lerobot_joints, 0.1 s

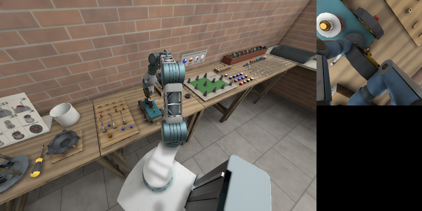R joints 81 -32 26 80 -45 66 20, 453 -393 1027, 23 18 -96, 89 -44 13, 92, tips 0 -55 158, -23 0 98, 0 56 158, -126 0 136. Torso joints 585. Base. Head -54 46. Camera -13 98 1557, 40 -56 -72, -81 -59 0
{"j1.pos": 81.3, "j2.pos": -32.3, "j3.pos": 25.8, "j4.pos": 80.4, "j5.pos": -45.4, "j6.pos": 66.3, "j7.pos": 19.7, "grip.pos": 57, "thumb_x.pos": 0.0, "thumb_y.pos": -54.7, "thumb_z.pos": 157.8, "index_x.pos": -23.4, "index_y.pos": 0.0, "index_z.pos": 98.4, "middle_x.pos": 0.0, "middle_y.pos": 56.1, "middle_z.pos": 157.6, "ring_x.pos": -126.1, "ring_y.pos": 0.0, "ring_z.pos": 135.9, "t1.pos": 584.6, "forward.pos": 0.0, "left.pos": 0.0, "turn_left.pos": 0.0, "pan.pos": -54.2, "tilt.pos": 46.4}

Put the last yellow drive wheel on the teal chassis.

{"j1.pos": 82.3, "j2.pos": -25.5, "j3.pos": 29.6, "j4.pos": 76.2, "j5.pos": -52.1, "j6.pos": 69.5, "j7.pos": 19.0, "grip.pos": 48, "thumb_x.pos": 0.0, "thumb_y.pos": -42.7, "thumb_z.pos": 156.5, "index_x.pos": -23.4, "index_y.pos": 0.0, "index_z.pos": 98.3, "middle_x.pos": 0.0, "middle_y.pos": 35.8, "middle_z.pos": 154.5, "ring_x.pos": -126.5, "ring_y.pos": 0.0, "ring_z.pos": 135.2, "t1.pos": 585.4, "forward.pos": -0.1, "left.pos": 0.0, "turn_left.pos": 0.0, "pan.pos": -54.2, "tilt.pos": 46.4}
